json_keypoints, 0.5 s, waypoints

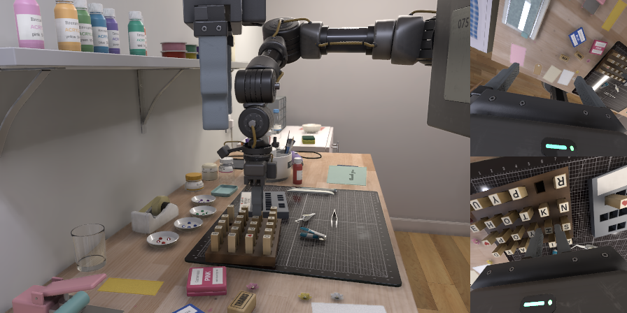R 503 -196 787, 0 0 -100, -16 -99 0, 24. L 558 298 1071, 0 0 -100, 0 -100 0, 110. Base. Camera 537 675 1106, 2 -98 -22, -100 -2 -2
{"right": {"points": [503.2, -196.9, 906.5, 506.2, -174.7, 786.6, 499.1, -218.1, 786.5]}, "left": {"points": [558.3, 298.5, 1190.9, 558.3, 233.4, 1071.0, 558.3, 363.4, 1070.9]}, "base": [0.0, 0.0, 0.000]}

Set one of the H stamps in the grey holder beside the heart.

{"right": {"points": [504.5, -197.9, 885.8, 506.2, -182.7, 765.8, 501.3, -212.3, 765.8]}, "left": {"points": [558.6, 298.2, 1190.9, 558.6, 233.2, 1070.9, 558.6, 363.2, 1070.8]}}
